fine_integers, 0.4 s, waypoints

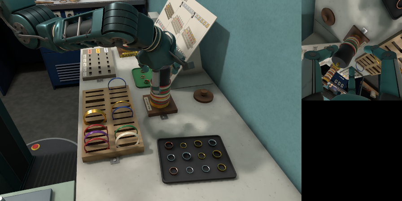R 609 -166 968, 12 38 -92, -94 -25 -23, 78, tips 0 -48 153, 38 22 152, -43 25 153. Base. Camera 536 -700 1325, 7 76 -64, 100 -8 1
60863,-16637,96804,-22130,16317,1804,7819,0,-4817,15273,3841,2217,15217,-4301,2483,15273,0,0,0

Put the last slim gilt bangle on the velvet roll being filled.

57008,-17589,101122,-26127,16962,-648,8014,0,-4751,15275,4134,2404,15277,-4205,2407,15225,-1,-3,0
